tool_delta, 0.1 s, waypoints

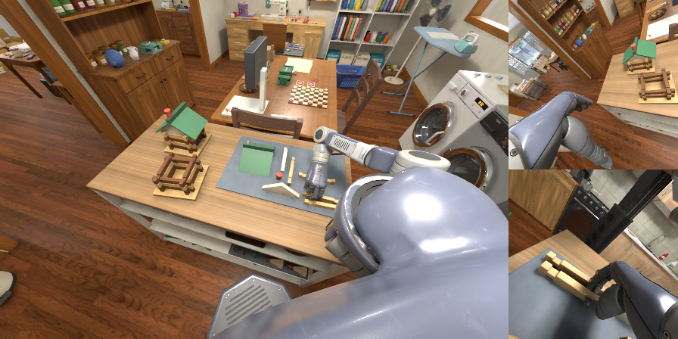R 249 611 356, -5 98 -19, -26 -19 -95, 11, tips 15 33 124, 24 60 125, 6 60 125, -10 40 61, -21 40 55. L -473 217 160, 0 100 0, 47 0 -88, 96, tips 15 12 123, 21 -106 124, 4 -106 125, -13 -107 122, -28 -104 102. Base. Head -28 51. Camera 645, 0 78 62, 100 0 0

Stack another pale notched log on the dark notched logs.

R495510440500500500489t501515495i499493497m499493497r500501497l500502497 L500500500500500500500 B500500500 E501500
